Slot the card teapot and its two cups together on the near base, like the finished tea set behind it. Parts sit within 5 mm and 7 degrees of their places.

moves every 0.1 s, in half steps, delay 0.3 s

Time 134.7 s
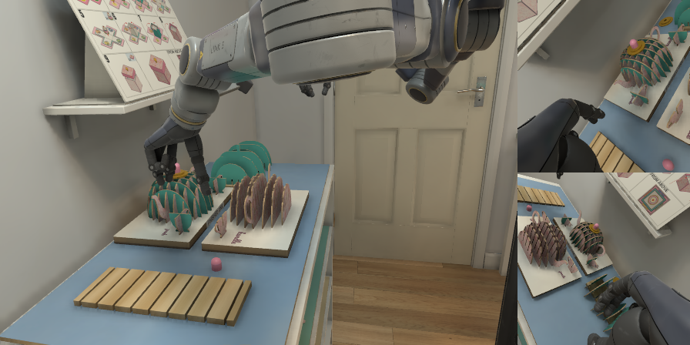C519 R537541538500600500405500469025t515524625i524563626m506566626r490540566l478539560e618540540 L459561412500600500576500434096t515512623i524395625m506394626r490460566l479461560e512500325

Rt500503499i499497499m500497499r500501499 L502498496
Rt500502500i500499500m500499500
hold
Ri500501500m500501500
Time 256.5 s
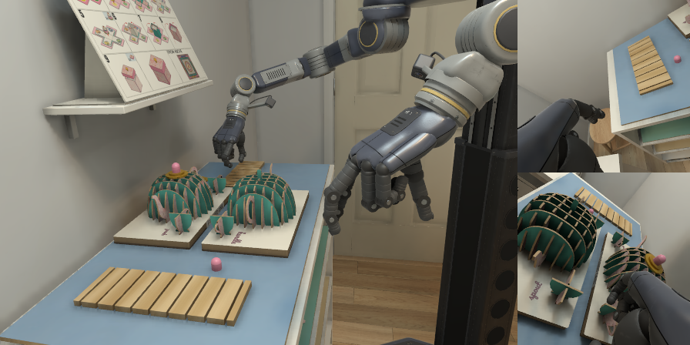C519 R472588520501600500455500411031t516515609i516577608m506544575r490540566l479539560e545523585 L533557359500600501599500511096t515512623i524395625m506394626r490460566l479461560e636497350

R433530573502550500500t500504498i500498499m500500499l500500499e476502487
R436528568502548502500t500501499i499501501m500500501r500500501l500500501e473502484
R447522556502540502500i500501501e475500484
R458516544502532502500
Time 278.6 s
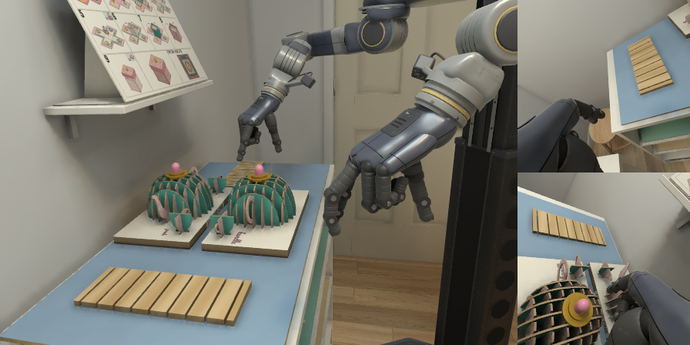C519 R494567482499600499419498441071t516489623i515606624m506544574r490540566l478539559e528509576 L533557359500600501599500511096t515512623i524395625m506394626r490460566l479461560e636497350

R512474568e576468529
R508480547
R505490524
hold
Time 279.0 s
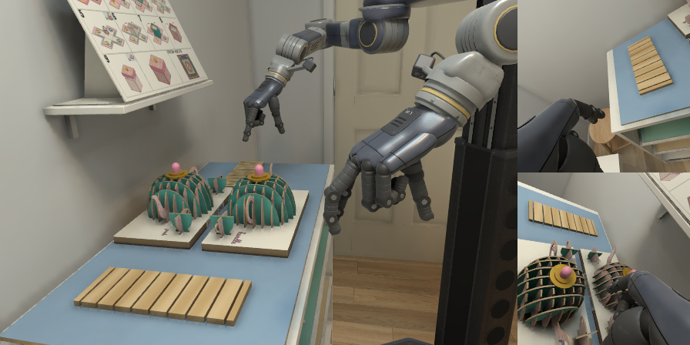C519 R497560501499600499419499441072t515488623i515606624m506544574r490540566l478539559e549499589 L533557359500600501599500511096t515512623i524395625m506394626r490460566l479461560e636496350

hold
hold
hold
hold
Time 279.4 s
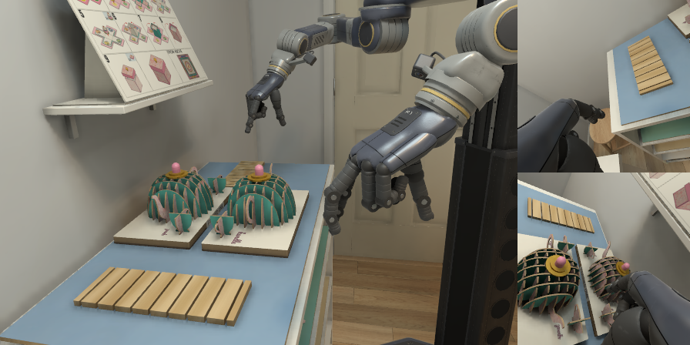C519 R498557507499600500419499441072t515488623i515606624m506544574r490540566l478539559e557497592 L533557359500600501599500511096t515512623i524395625m506394626r490460566l479461560e636497350

hold
hold
hold
hold
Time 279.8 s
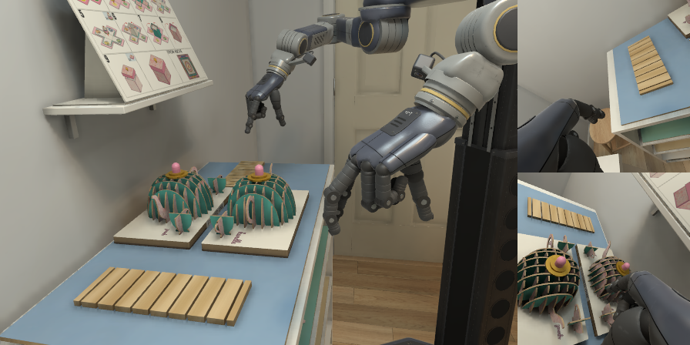C519 R498557507499600500419499441072t515488623i515606624m506544574r490540566l478539559e556497592 L533557359500600501599500511096t515512623i524395625m506394626r490460566l479461560e636497350

hold
hold
hold
hold
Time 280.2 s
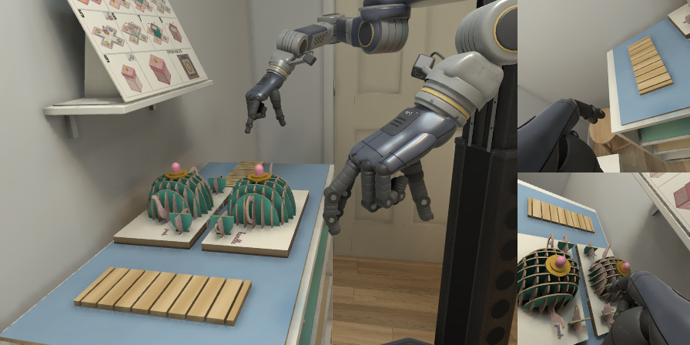C519 R498557507499600500419499441072t515488623i515606624m506544574r490540566l478539559e556497592 L533557359500600501599500511096t515512623i524395625m506394626r490460566l479461560e636497350

hold
hold
hold
hold
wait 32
done
